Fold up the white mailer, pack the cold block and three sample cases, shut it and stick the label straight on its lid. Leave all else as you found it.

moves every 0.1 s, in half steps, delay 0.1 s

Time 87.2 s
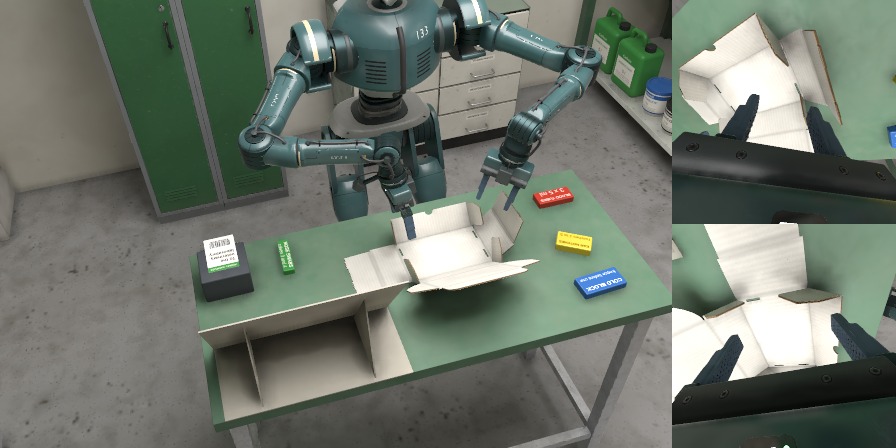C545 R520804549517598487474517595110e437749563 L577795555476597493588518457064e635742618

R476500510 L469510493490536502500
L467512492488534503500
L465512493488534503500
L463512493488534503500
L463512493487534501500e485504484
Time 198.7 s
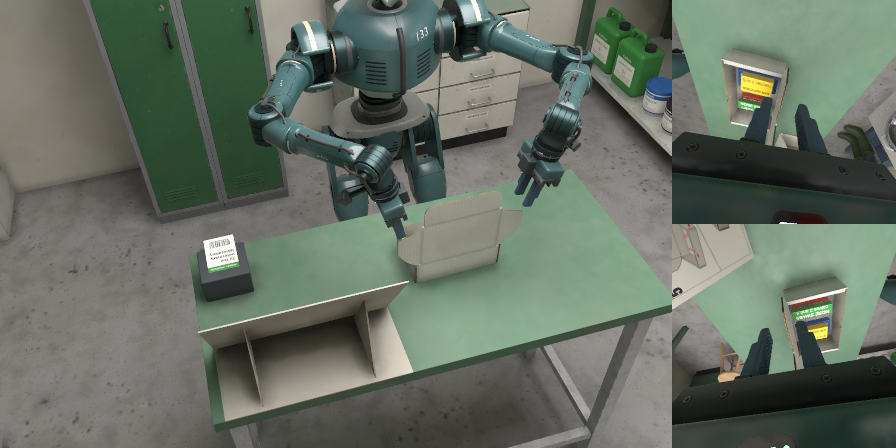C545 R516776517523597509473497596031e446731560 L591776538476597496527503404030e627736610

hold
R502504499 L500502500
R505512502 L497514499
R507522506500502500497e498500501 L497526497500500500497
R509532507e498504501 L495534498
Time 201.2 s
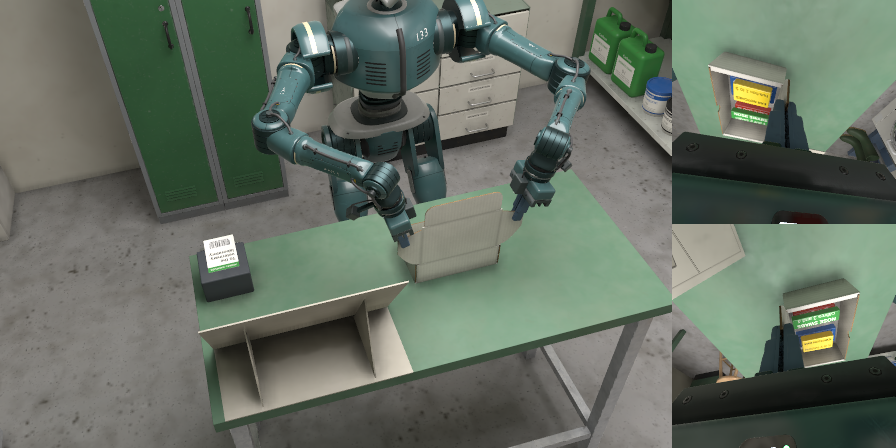C545 R520790519523597509474497597002e447736560 L588790537476597496526503403002e626743609

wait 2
R500500506499516498500e486490503 L498500505498484501500e511494511
R499500513497532499500 L496500510498468501500
R500500517497538499500 L493500514498462501500
R500500517498538501500 L491500516500462500500
R500500515498538501500 L491500514500462500500
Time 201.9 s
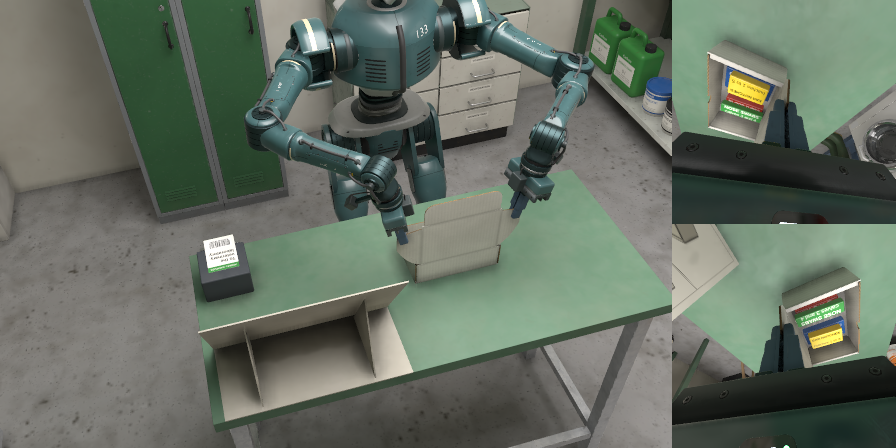C545 R519790522524597501500499600002e442734561 L587790540479597489550501413002e630743613

R500500515497538499500 L491500514500462500500
R502500516497538499500 L488500513498462501500
R504500516499538498500 L488500513498460501500
R504500516499538498500 L487502511498462501500
R506500515497538499500e493490503 L487502511498462501500
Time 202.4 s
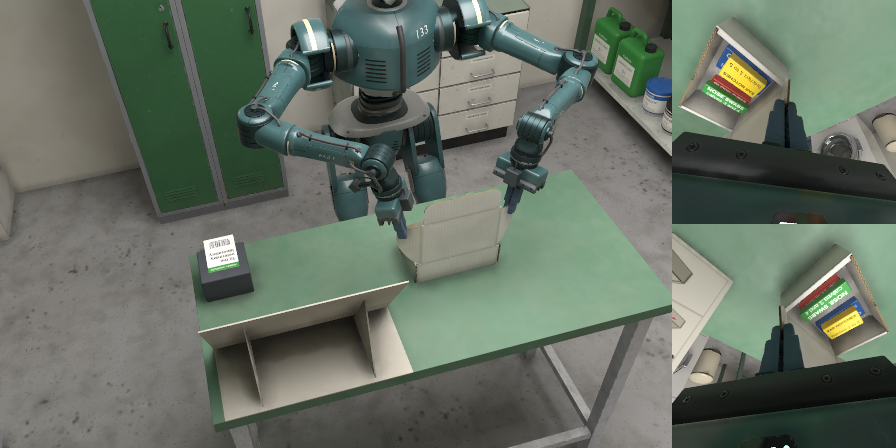C545 R520790525523597491530501595002e439734562 L585790543484597480575498433002e633743616

R507500517497538499500e498486501 L486502512498462501500e503494503
R507500517499538498500 L486502512498462501500
R509502516499538496500 L485502510498464501500
R508502514496538495500 L484504509496464501500
R510502515494538496500 L482504509494464502500
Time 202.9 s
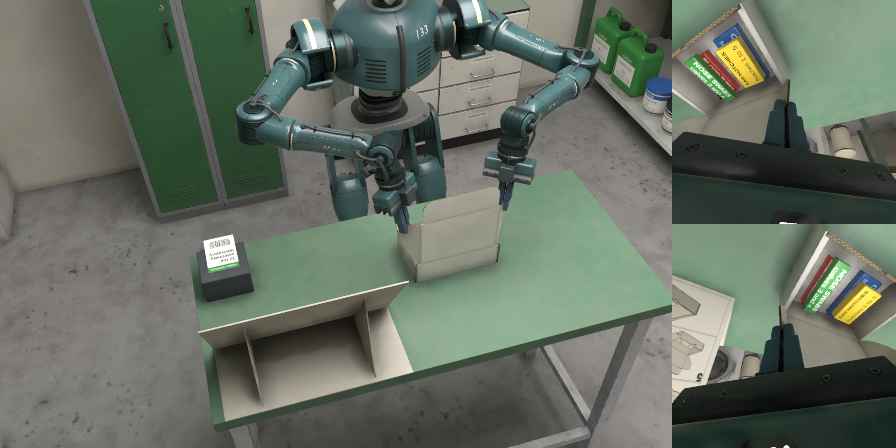C545 R521790530520596479565503576002e438732562 L581790546494596471594496467002e634742617

R510502515494536496500 L482506509494464502500
R510504515495536493500 L482506509494464502500
R510504515495536493500 L482506509493464503500
R510504515493536492500e516494496 L482508509493464503500
R510506515493536492500e516498496 L481510507491466504500e489506489
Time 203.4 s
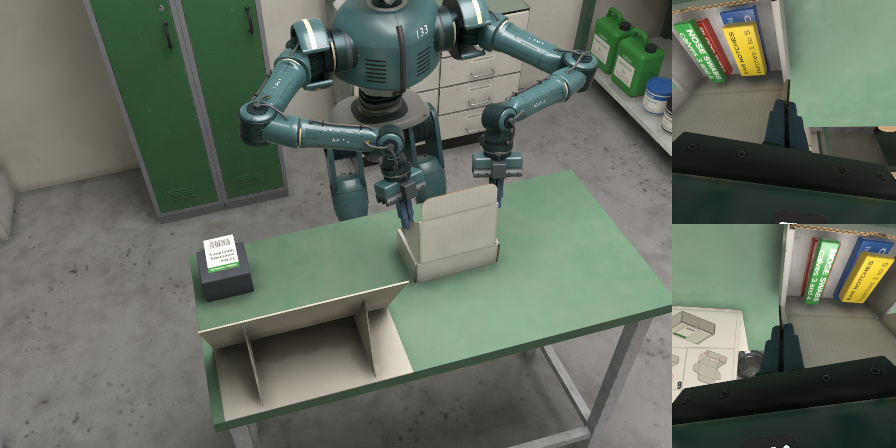C545 R523791533516593468585504553002e440732562 L578791548503593464600496498002e633744616

R512506514492534490500e519508494 L481510507489466504500
R512508514491534488500e519512494 L481512507489466504500
R512508514489532489500e519510494 L480512508487468505500
R512510514489532487500e519510494 L482514509485470506500
R510510513489528487500e519514494 L482516509484474504500
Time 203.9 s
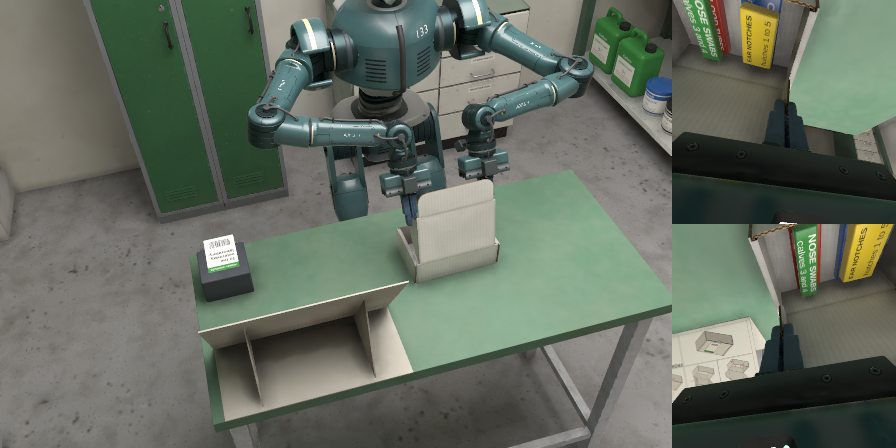C545 R526793537511588453597499522002e444733561 L574792550514588454595501530002e630746614

R508512514485522489500 L485518510482478503500
R504520516477512490500 L488526513476488499500
R499524520470502490500 L490532517470498495500
R497526520468498491500 L492532518469502493500
R498522518473498491500 L493530516474502493500
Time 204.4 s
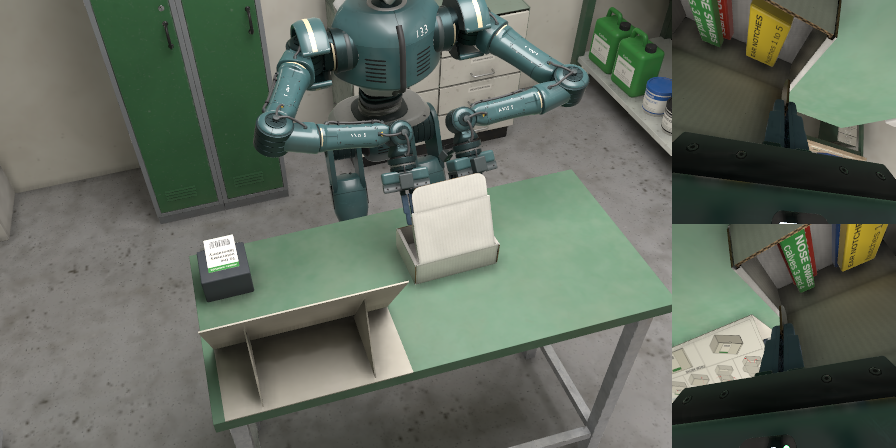C545 R526797541512574433599492510003e448738560 L571796553523573435591508542002e628752614

R502514510483498496500 L496522510486502497500
hold
hold
hold
L499506503504506499516
L499504507506508498500
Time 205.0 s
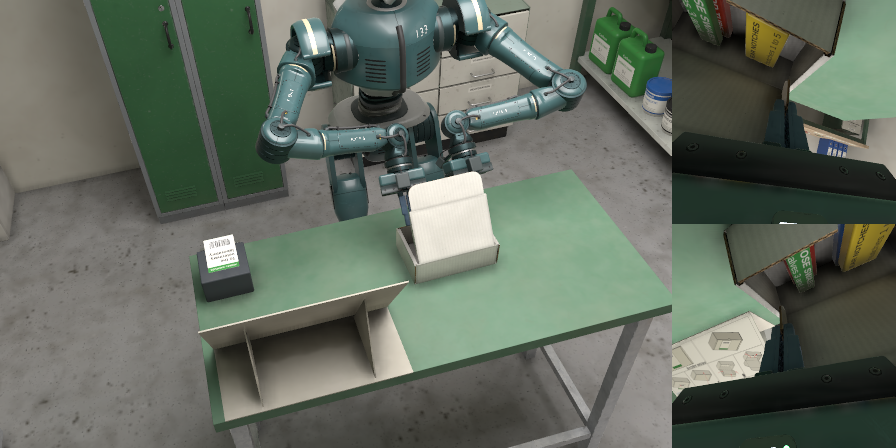C545 R525800543514565426599490510002e449743560 L571799555525565428591510541002e628757615

R503500501 L495494515504506499500
R501500502500498500500 L494480524502502499518
L497470529505500507500
L500468528510496515500e517480510
Re504494499 L507476519513492523500
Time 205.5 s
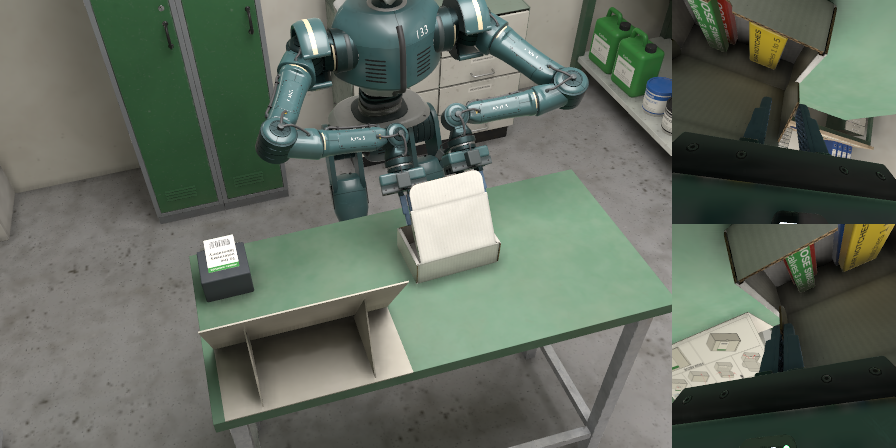C545 R526800543516566426599490512002e449743560 L570795560522567429592510538032e630755617

R499500498 L512484508516490528500
L517486504519490531500
L518488502520490533500
L518488502519490531500
L515488500517490532500
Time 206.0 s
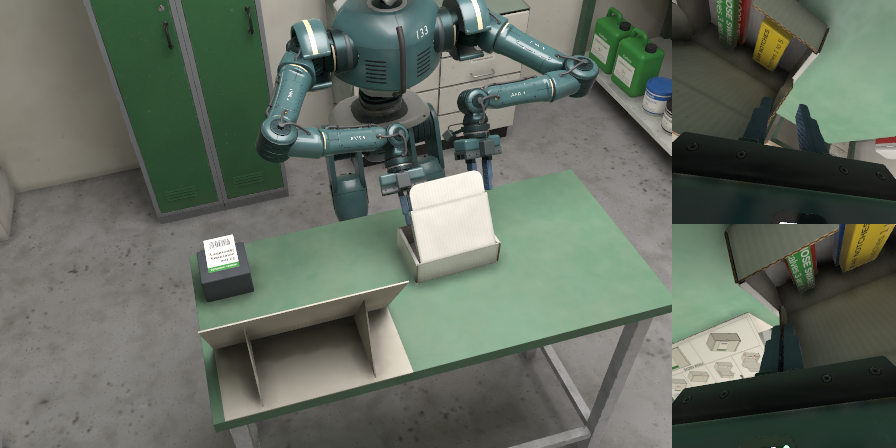C545 R526800543516566426599490512002e449742560 L573790563506582443583528549032e638751626

L515488500517490532500
L516488502519488531500
L516486502519490531500
L513484501518490534500e516488530
L515486500517490532500
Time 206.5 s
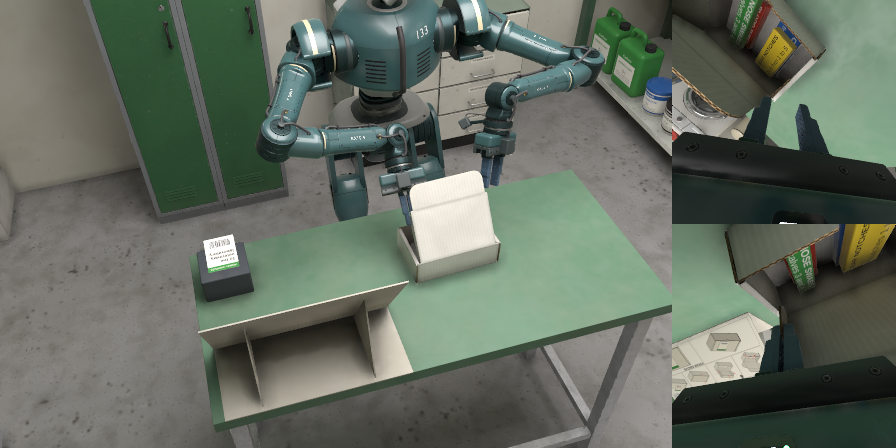C545 R526800543516566427599490512002e449742560 L577787563488589455569540561032e642750632

L515484500519490531500
L515484500519490531500
L515484500519490531500
L515484500517490532500
L515482500517490532500
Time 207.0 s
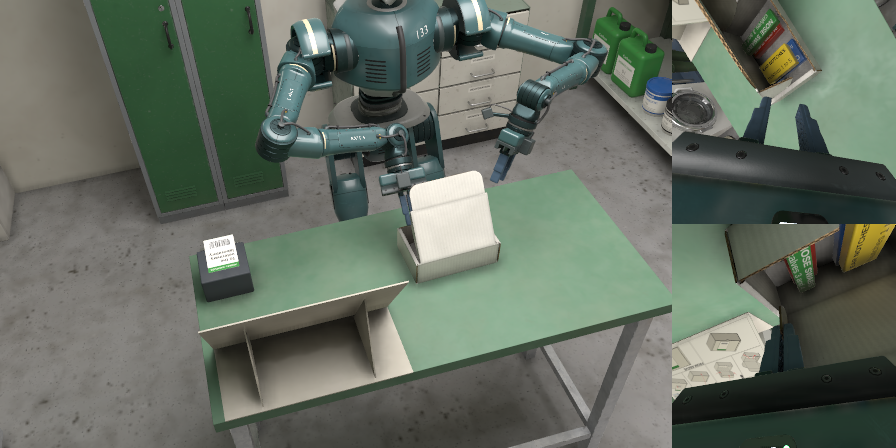C545 R526800543515566426599490512002e449742560 L582783564462588469547546575032e646749640

L515482500519490531500
L514484499517490532500
L510486498516492535500
L506486498512492536500
L501488497508494536500
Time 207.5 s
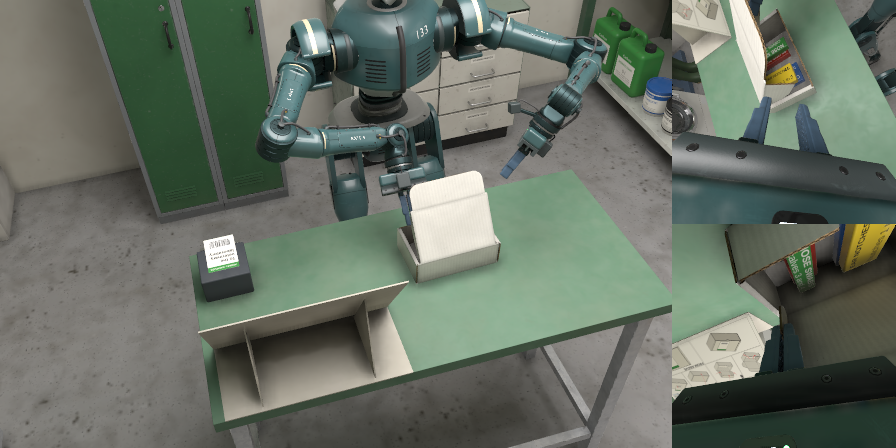C545 R526800543515566426599490512002e449742560 L585779564441578477528546584032e646750643

L497490497504496537500
L491492495500496539500
L489496494498498538500
L485498495495498536500
L483498494493498537500e494528513
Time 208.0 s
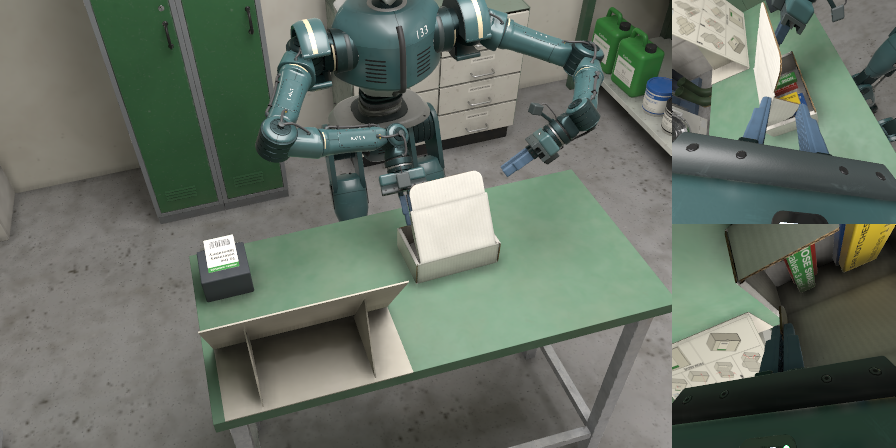C545 R526800543515566426599490512002e449742560 L583776563419554477509549586032e646756647

L483498494493500537500e492530507
L481498495491500536500e487538505
L480500493489498537500e484542504
L478500494489500537497e479546502
L475500493490500534500e473554498
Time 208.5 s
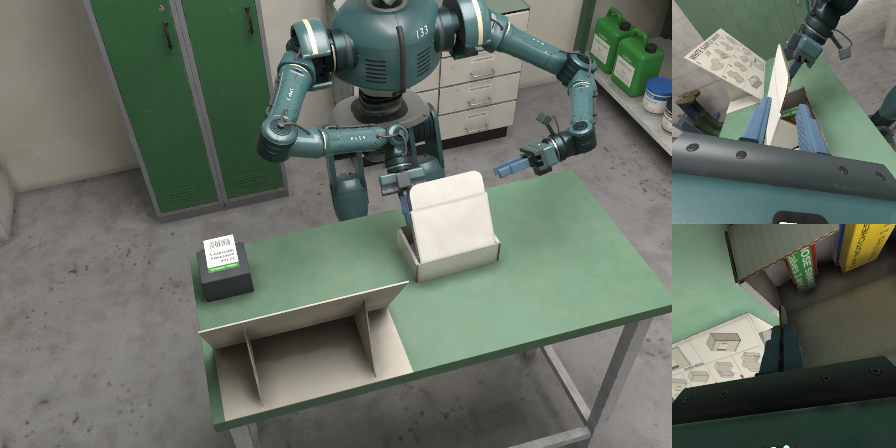C545 R526800543515566426599490512002e449742560 L578776561406522474490556582032e643765649

L469500493493500531500e466560496
L464500491497500519500e467552492
L459498488499500507500e471536488
L460498490498500501497e480522487
L467500492500500500497
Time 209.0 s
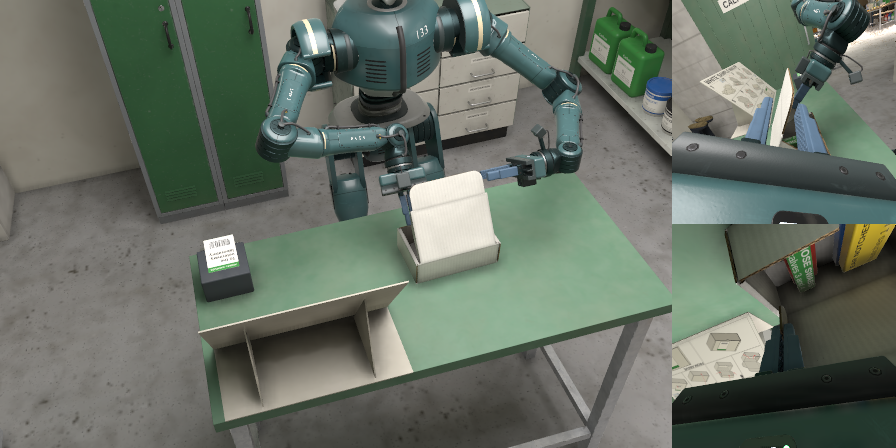C545 R526800543515566426599490512002e449742560 L568776559404499474478557579028e634779646

L481500495
L494500496500500500497
hold
L500500500500500500497
hold
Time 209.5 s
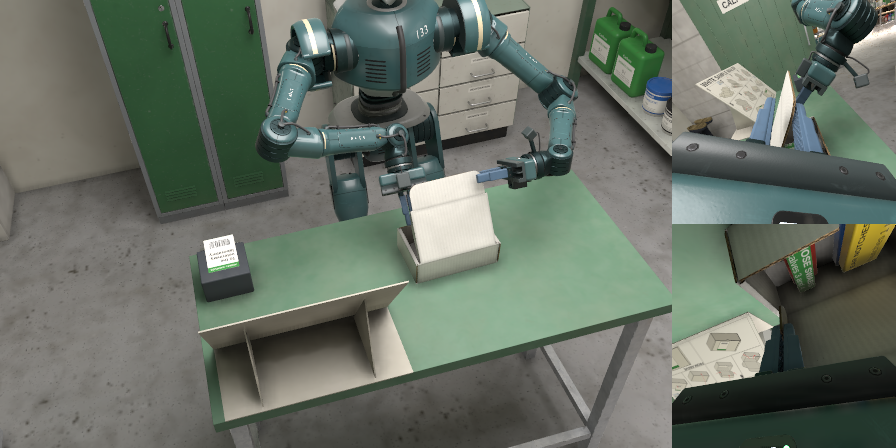C545 R526800543515566426599490512002e449742560 L565776558404500474478558579023e633780645

L501500502500500500497
hold
L502500499500500500497
hold
L500500500500500500497
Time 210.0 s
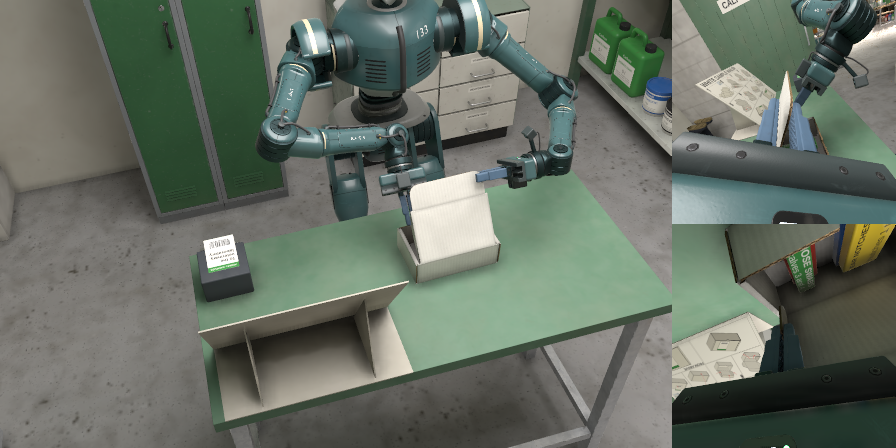C545 R526800543515566426599490512002e449742560 L565776558404500474478558579014e634780645

hold
L500500500500500500497
hold
L499500498500500500497
hold
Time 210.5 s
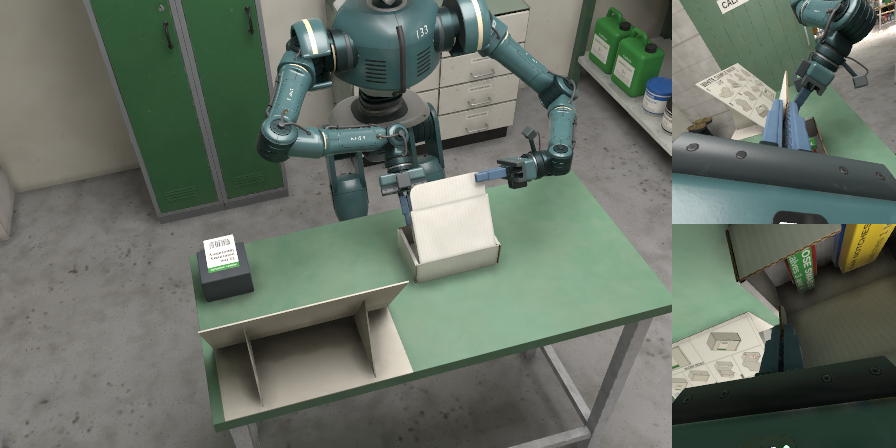C545 R526800543515566426599490512002e449742560 L565776558403500474478557579003e634780645

hold
L499498498500498500500
hold
L499498498500498500507
hold
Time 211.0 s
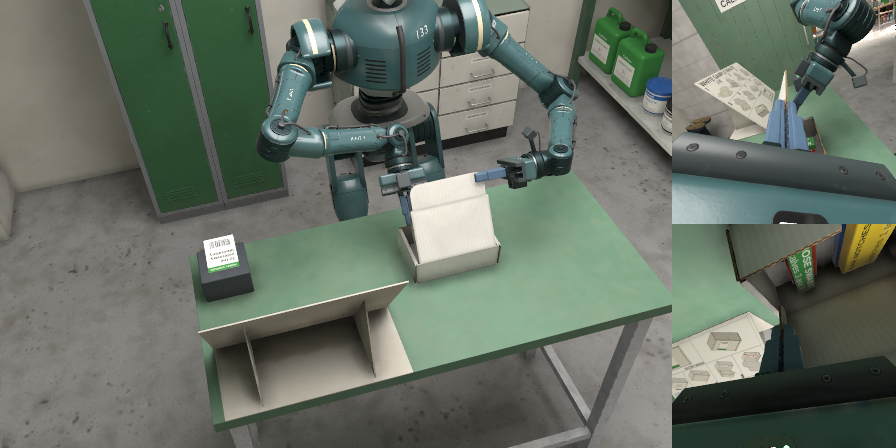C545 R526799543515566426599490511002e449742560 L565776558403500474479557580002e634779645

hold
L502500499498498501500
hold
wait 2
R499500503498498501516
R498498505499494503500
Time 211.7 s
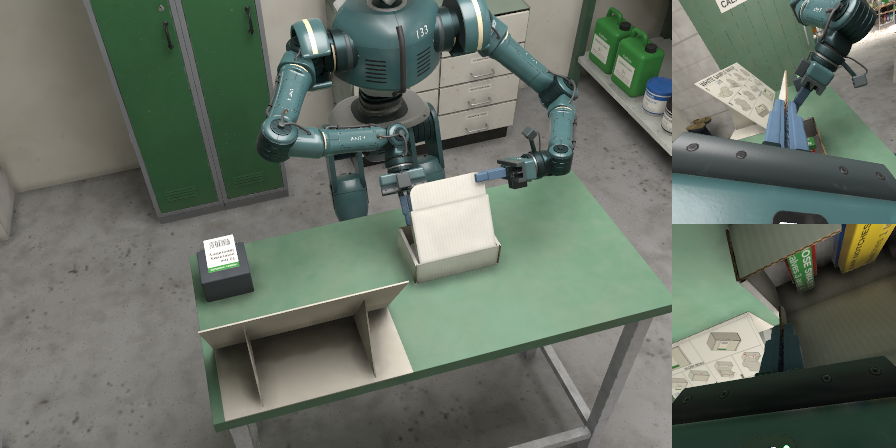C545 R526800543515566426599491512006e450742560 L565776558403500474479557579002e634780645

R495486515
R493476525499496503540
R488466530503492507540
R486462529505484513533
R485466521507478519500
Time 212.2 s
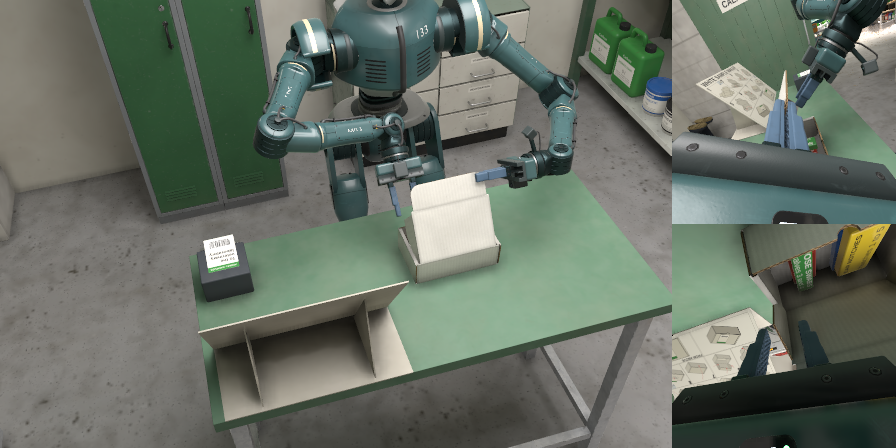C545 R523793549517568429598496520045e447737560 L565776558404500474478558579002e634780645

R485474510511474522500
R485476506511472523500
R484478504511470523500e470456512 L498502501498500501500
R484478504511470523500e473456513 L498506505486500497500
R484478504511472523500 L496512510471500492500
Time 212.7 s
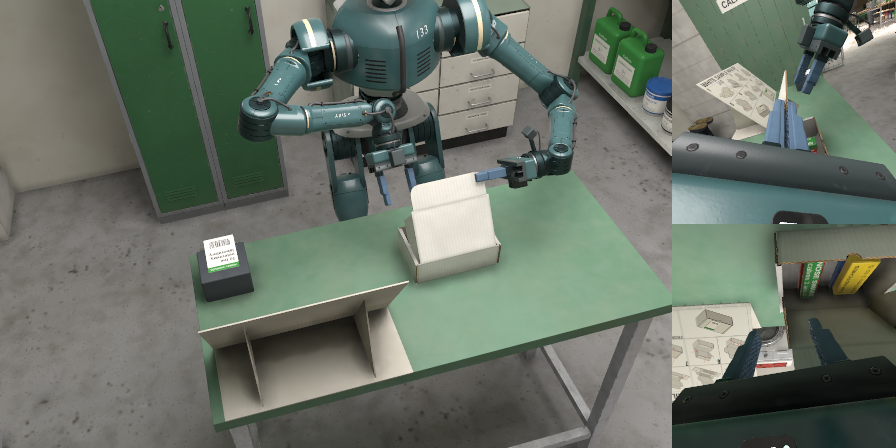C545 R519786551519579441588513545060e439726563 L565776558404500474479561576002e634780646

R486478503509472522500 L495514515464498491500
R489480504509472522500 L495516515464498491500
R493482505511470522500 L496516512464498491500
R495482504513470521500 L497516510461500490500
R501484504513470521500 L497518508460500490500
